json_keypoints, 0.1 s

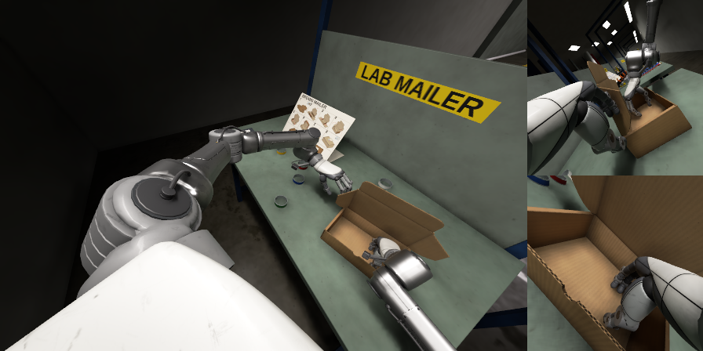R 576 -76 868, 0 0 -100, 98 21 0, 49, tips 13 17 134, 25 84 135, 6 81 135, -11 84 131. L 643 150 996, -2 -53 -85, 5 85 -53, 47, tips 13 -18 134, 24 -79 135, 7 -83 135, -12 -85 132. Base. Camera 112 58 1566, 51 48 -72, 69 -73 0
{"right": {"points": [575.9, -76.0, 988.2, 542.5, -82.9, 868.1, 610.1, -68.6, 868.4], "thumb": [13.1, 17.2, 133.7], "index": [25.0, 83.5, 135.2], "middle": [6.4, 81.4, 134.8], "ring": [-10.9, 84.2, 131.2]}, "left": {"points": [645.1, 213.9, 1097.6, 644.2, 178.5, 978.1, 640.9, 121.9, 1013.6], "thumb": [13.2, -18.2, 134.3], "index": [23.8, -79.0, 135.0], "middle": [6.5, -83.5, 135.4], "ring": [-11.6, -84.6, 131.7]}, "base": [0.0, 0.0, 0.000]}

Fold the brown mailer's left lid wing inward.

{"right": {"points": [574.1, -76.3, 977.1, 548.1, -81.9, 857.0, 601.0, -70.7, 857.2], "thumb": [14.1, 26.2, 132.7], "index": [24.8, 78.7, 135.0], "middle": [6.4, 81.0, 134.8], "ring": [-10.9, 84.1, 131.2]}, "left": {"points": [644.2, 192.0, 1097.7, 638.9, 159.0, 977.3, 629.6, 100.2, 1014.2], "thumb": [12.9, -18.2, 134.3], "index": [25.8, -86.0, 135.0], "middle": [6.5, -83.4, 135.3], "ring": [-11.6, -84.7, 131.7]}}
